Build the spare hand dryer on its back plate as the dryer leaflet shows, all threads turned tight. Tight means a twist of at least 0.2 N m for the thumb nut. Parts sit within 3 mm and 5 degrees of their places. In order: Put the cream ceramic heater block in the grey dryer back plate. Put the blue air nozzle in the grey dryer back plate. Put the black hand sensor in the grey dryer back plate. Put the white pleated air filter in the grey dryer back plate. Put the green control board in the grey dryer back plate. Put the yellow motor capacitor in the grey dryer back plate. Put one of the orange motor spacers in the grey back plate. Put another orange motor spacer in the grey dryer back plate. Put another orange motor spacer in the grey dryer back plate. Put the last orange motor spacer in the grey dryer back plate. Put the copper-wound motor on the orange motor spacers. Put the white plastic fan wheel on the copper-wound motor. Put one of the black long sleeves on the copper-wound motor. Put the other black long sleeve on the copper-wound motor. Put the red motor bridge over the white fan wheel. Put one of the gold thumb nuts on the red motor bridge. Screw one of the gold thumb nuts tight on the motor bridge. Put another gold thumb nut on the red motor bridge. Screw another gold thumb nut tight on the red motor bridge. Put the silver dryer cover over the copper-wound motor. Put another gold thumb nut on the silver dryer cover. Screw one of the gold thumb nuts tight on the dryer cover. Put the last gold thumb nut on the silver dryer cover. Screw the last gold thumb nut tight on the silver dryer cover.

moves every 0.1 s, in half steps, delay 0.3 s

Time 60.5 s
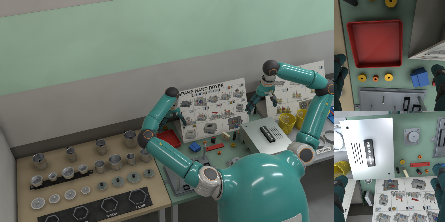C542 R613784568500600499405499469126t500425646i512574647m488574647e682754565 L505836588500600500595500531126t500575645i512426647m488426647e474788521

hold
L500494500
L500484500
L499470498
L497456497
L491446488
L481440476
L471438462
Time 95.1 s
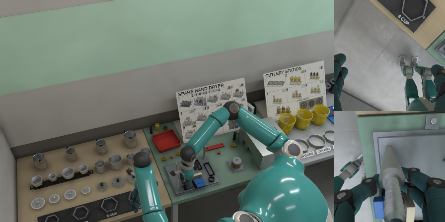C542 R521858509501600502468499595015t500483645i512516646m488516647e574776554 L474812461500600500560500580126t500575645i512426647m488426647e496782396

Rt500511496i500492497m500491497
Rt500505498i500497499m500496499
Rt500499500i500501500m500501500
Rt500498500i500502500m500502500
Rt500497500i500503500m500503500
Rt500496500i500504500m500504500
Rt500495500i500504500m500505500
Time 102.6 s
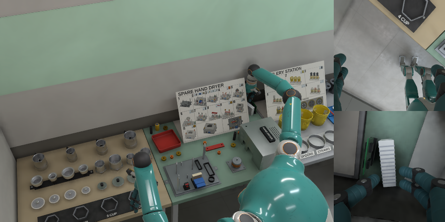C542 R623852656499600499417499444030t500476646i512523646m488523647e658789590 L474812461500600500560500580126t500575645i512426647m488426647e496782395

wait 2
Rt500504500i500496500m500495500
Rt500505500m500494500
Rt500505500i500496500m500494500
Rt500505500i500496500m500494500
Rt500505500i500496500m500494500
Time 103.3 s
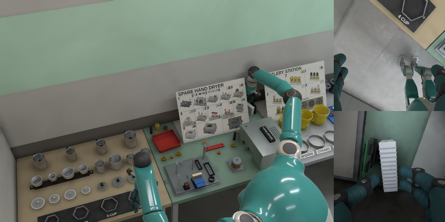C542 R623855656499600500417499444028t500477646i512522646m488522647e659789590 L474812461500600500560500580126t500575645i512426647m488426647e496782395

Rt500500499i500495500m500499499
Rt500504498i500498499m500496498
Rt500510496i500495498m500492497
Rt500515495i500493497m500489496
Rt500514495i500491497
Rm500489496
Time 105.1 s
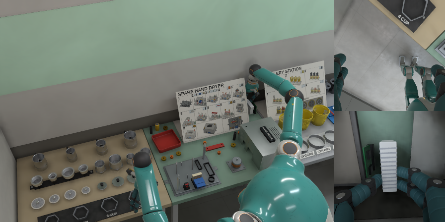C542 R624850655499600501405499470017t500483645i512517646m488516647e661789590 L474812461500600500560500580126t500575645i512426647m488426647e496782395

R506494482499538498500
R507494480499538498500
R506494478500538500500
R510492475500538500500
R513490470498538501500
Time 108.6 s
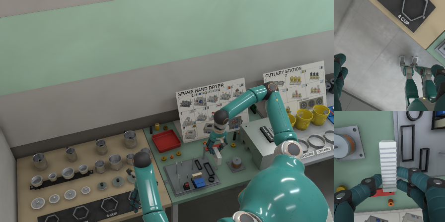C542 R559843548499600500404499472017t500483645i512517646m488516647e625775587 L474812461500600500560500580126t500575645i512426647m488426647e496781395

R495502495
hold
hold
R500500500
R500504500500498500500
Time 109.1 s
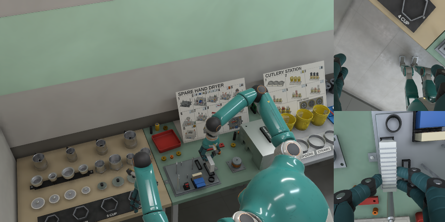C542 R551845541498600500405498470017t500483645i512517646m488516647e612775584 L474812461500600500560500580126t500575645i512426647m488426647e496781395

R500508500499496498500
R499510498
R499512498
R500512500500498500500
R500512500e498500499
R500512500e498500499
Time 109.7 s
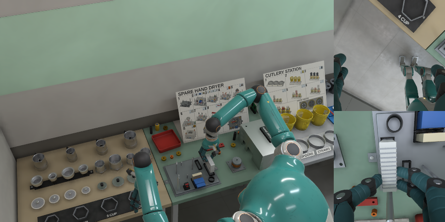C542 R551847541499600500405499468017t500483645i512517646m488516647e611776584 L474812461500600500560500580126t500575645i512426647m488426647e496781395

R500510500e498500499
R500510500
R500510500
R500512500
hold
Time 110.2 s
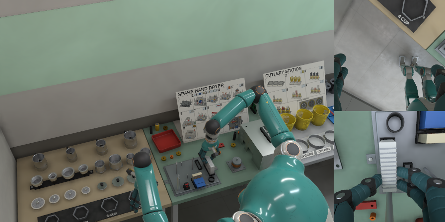C542 R551850541499600500405499468017t500483645i512517646m488516647e610777584 L474812461500600500560500580126t500575645i512426647m488426647e496782395

hold
Rt500511496i500491497m500491497
Rt500505499i500496499m500496499
Rt500499500i500501500m500501500
Rt500498500i500502500m500502500
Rt500498500i500503500m500503500
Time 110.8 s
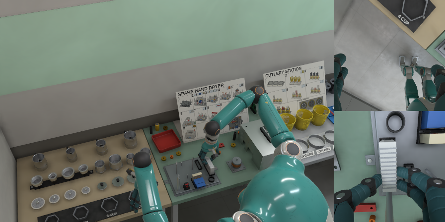C542 R551852541499600500405499468017t500482645i512517646m488516647e610777584 L474812461500600500560500580126t500575645i512426647m488426647e496782395

hold
Rt500499500
Rm500502500
hold
hold
R500498500t500499500
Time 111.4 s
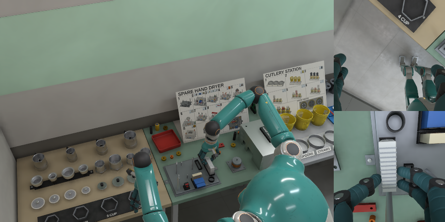C542 R550852541499600500405499468023t500479646i512520646m488520647e610777584 L474812461500600500560500580126t500575645i512426647m488426647e496782395

R500484500
R500466500
R513452509499506498500
R528444521499512498500
R550448540500518500500
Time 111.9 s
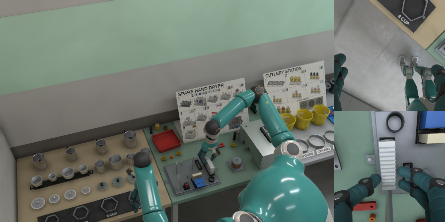C542 R550850541499600500405499468025t500478646i512520646m488521647e610777584 L474812461500600500560500580126t500575645i512426647m488426647e496782395

R569462558500524500500
R579474570500526500500e610500516
R582480575499526498500
R580486574501526498500
R576488577501528498500
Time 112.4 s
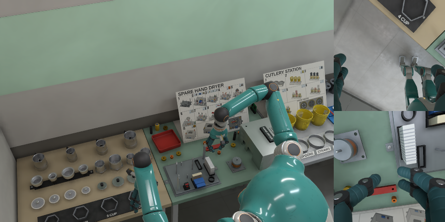C542 R563837552499600499401499483025t500478646i512520646m488521647e626774587 L474812461500600500560500580126t500575645i512426647m488426647e496782395

R575490579499528498500
R574492582499526498500
R574494584501526498500
R572496582501526498500
R568496583500524500500
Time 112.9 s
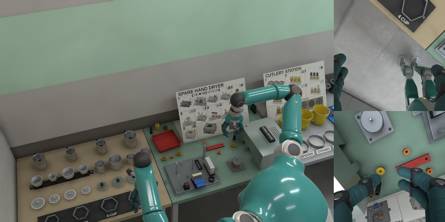C542 R585833573499600499400499509025t500478646i512520646m488521647e655779588 L474812461500600500560500580126t500575645i512426647m488426647e496782395

R568498585500522500500
R568500585501520498500
R568502585501518498500
R565502582500516500500e531518485
R565504582500514500500e524518489
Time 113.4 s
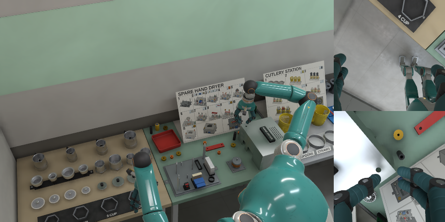C542 R605832596500600499405500531025t500478646i512520646m488521647e675786583 L474812461500600500560500580126t500575645i512426647m488426647e496781395

R562508579502512499500
R559510575502510499500
R554512570502508499500
R547514568502508499500
R534516563502506499500
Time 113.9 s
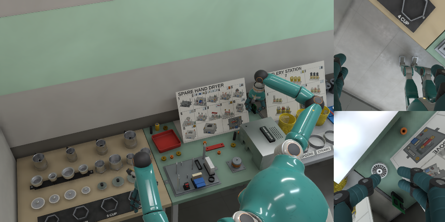C542 R623834619500600499410500544025t500478646i512520646m488521647e683790579 L474812461500600500560500580126t500575645i512426647m488426647e496781395

R518518559500504500500
R502520555
R489520551499498498500
R479522547495494495500
R475522544493490496500
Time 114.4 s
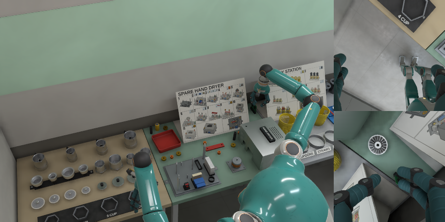C542 R633838636500600499413500549025t500478646i512520646m488521647e681789580 L474812461500600500560500580126t500575645i512426647m488426647e496781395

R477522539492482494500
R484520531490474494500
R491518519492468494500
R499514511495464495500
R504510507497464495500
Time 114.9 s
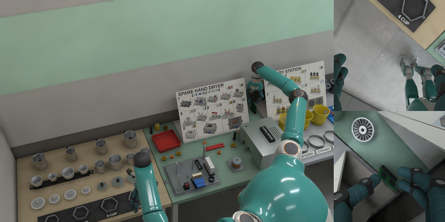C542 R629843648504600493409506541025t500478646i512520646m488521647e665787588 L474812461500600500560500580126t500575645i512426647m488426647e496781395

R506510507497464497500
R508510506497462497500
R513510509499462498500
R515510510501464498500e501494498
R516510512499464498500e498496499
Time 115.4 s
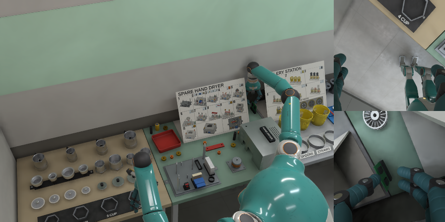C542 R629847651512599490401513505025t500478646i512520646m488521647e656788591 L474812461500600500560500580126t500575645i512426647m488426647e496781395

R512508513500470500500
R512508513500480500500
R506504509500490500500
hold
R500500500
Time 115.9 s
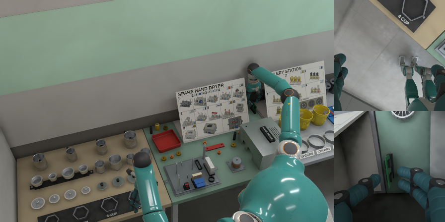C542 R633850654516598494405514474025t500478646i512520646m488521647e656788591 L474812461500600500560500580126t500575645i512426647m488426647e496782395

hold
Rt500503500i500499501m500497500
R500512500502498499500t500503499i500499500m500498499
R499528498t500502500m500498500
R501532498t500503499i500497499m500497499
R502526499t500501500i500499500m500499500
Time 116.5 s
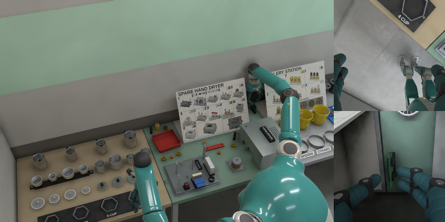C542 R633851655517598495405514471023t500479646i512520647m488520647e655789591 L474812461500600500560500580126t500575645i512426647m488426647e496782395

R501516502t500503499i500498499m500498499
Rt500500501i500500501m500500501
Rt500502500i500499500m500498500
Rt500499500m500499500
R500500500t500502500m500498500
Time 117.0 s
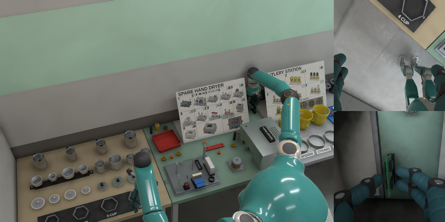C542 R633857655517598495406515470018t500483645i512518646m488517646e656790591 L474812461500600500560500580126t500575645i512426647m488426647e496782395

Rt500505500i500496500m500495500
hold
Rt500505500i500496500m500495500
Rt500505500i500496500m500495500
Rt500499500i500496500m500499500
Rt500502499i500499500m500498499
Rt500507497i500497499m500495498
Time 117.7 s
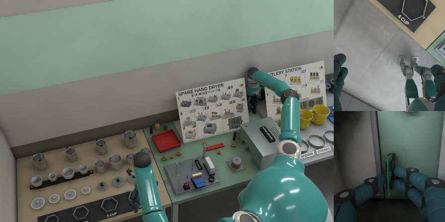C542 R633857655517598495406515470009t500487646i512514646m488513647e656790591 L474812461500600500560500580126t500575645i512426647m488426647e496782395

Rt500512495i500494497m500491497
Rt500514494i500491496m500489496
hold
Rm500489495
hold
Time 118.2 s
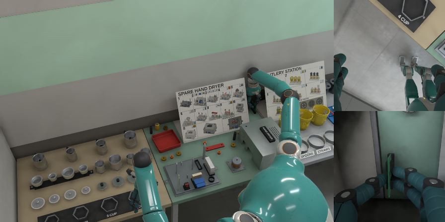C542 R633857655517598495406515470006t500489645i512512647m488512647e656790591 L474812461500600500560500580126t500575645i512426647m488426647e496782395

Rm500488495
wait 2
R499494498500502500500
R499486496500506500500
R496482493500514500500
R494482487500524500500
R492484486500532500500
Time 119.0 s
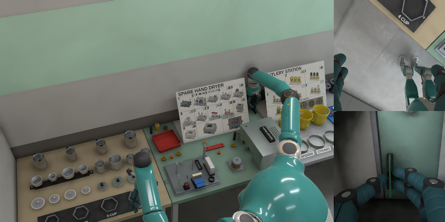C542 R633857655517598495405515471005t500490645i512512646m488512647e656790591 L474812461500600500560500580126t500575645i512426647m488426647e496782395

R490484486500536500500
R489486489500536500500
R491486488499536498500
R493486488500536500500
R492484486500536500500
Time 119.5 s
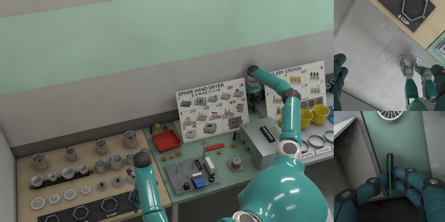C542 R631852652515599492401515494005t500490645i512512646m488512647e657789591 L474812461500600500560500580126t500575645i512426647m488426647e496782395

R497484482498536501500
R501482479498536501500
R508478475500536500500
R512472468500536500500
R516470459500532500500
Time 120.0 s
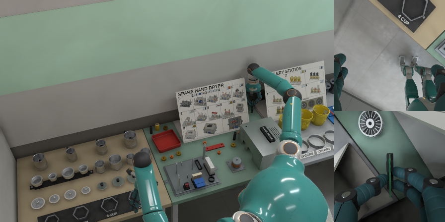C542 R629848648511599487405515528005t500490645i512512646m488512647e659788590 L474812461500600500560500580126t500575645i512426647m488426647e496782395

R519470454500524500500
R512468445
R499470436500498500500
R479476437499486498500
R458482443498476499500
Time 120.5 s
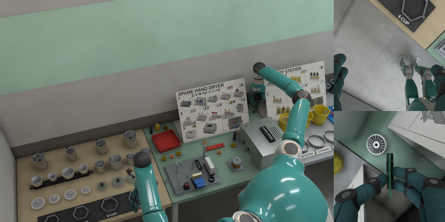C542 R632841638507599485418514556005t500490645i512512646m488512647e670787585 L474812461500600500560500580126t500575645i512426647m488426647e496782395

R432486448498478501500
R413486453498486501500
R406488451498488501500
R408492444501488502500
R413492436501486502500e457482511
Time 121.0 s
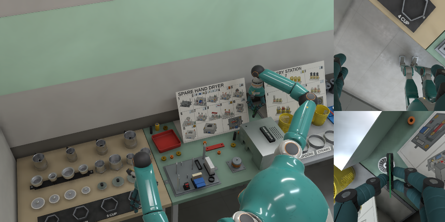C542 R624835622509599486412514545005t500490645i512512646m488512647e675787583 L474812461500600500560500580126t500575645i512426647m488426647e496782395

R417492431501482504500e453478510
R421490428501480504500e455478508
R426492425499478504500t500511495i500490496e452480507
R429490422499474504500
R434490416501470504500
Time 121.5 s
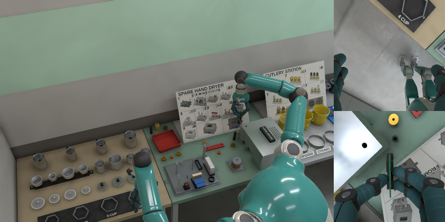C542 R599832606509599488406513533005t500490645i512512646m488512647e662783587 L474812461500600500560500580126t500575645i512426647m488426647e496781395

R437490413501468504500
R439490411500468506500
R441492410498468507500
R443492410499470504500e436474492
R443494410499472504500e433474489
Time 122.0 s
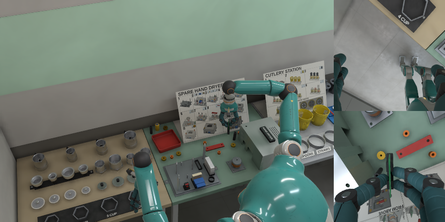C542 R581830586509599491401510511005t500490645i512512646m488512647e648777589 L474812461500600500560500580126t500575645i512426647m488426647e496782396

R441496410500474506500e427476484
R438506415497476505500e423482481
R434512423497480505500
R433524441499484504500
R436536461499488502500
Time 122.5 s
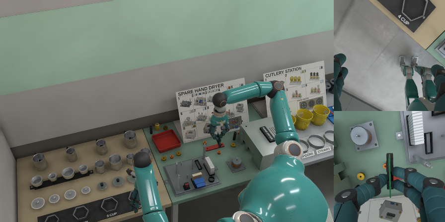C542 R563828559506600493402505480005t500490645i512512646m488512647e629771586 L474812461500600500560500580126t500575645i512426647m488426647e496782395

R443542482
R450546499499498502500
R460542506
R472534510
R483522507
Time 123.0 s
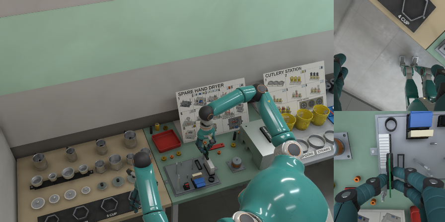C542 R545835545505600493406503467005t500490645i512512646m488512647e609772581 L474812461500600500560500580126t500575645i512426647m488426647e496782395

R493508504
Re499496498
hold
hold
hold
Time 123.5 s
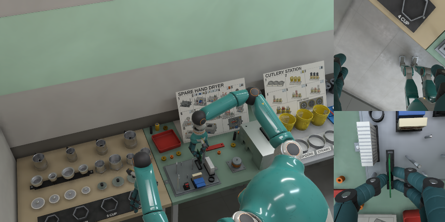C542 R538843546505600493406502466005t500490645i512512646m488512647e603776581 L474812461500600500560500580126t500575645i512426647m488426647e496782395

R500504500
R500508500
R500510500
R500510500498500501500
R500512500
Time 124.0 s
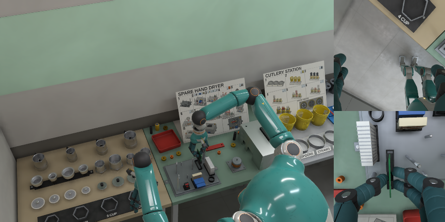C542 R538843547504600493406502466005t500490645i512512646m488512647e603776581 L474812461500600500560500580126t500575645i512426647m488426647e496781395

R501512502
R501510502498502501500
R500510500
R500510500
R500512500499500498500
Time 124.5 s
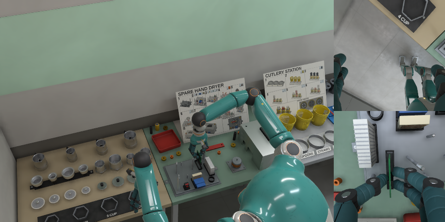C542 R538846547504600492406501466005t500490645i512512646m488512647e603778581 L474812461500600500560500580126t500575645i512426647m488426647e496781395

R500512500
R500510500498500501500
R500510500
R501510502
R500512500
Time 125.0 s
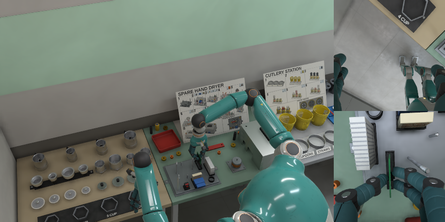C542 R538849547505599491406501467005t500490645i512512646m488512647e603779582 L474812461500600500560500580126t500575645i512426647m488426647e496781395

R500512500
R500510500e498500499
R498510501t500510496e497496497
R498510501
R500508500
